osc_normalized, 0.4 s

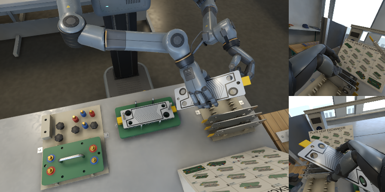R 664 215 263, 18 67 -72, 95 -31 -5, 86, tips 17 -5 123, 28 99 126, 6 95 125, -17 97 121. L 620 369 225, 69 -42 -59, -62 -76 -18, 16, tips 17 -31 123, 25 -64 124, 6 -63 125, -13 -40 67. Base. Camera 942 -108 803, -50 14 -86, 24 97 2

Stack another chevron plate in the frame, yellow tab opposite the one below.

[-0.016, -0.356, -0.203, -0.405, 0.003, 0.154, -0.48, 0.000, 0.000, 0.000, 0.000, 0.000, 0.000, 0.000, 0.000, 0.000, 0.000, 0.000, 0.000, 0.118, 0.070, -0.098, 0.328, 0.184, -0.280, 0.66, 0.000, 0.000, 0.000, 0.000, 0.000, 0.000, 0.000, 0.000, 0.000, 0.000, 0.000, 0.000, 0.000, 0.000, 0.000]
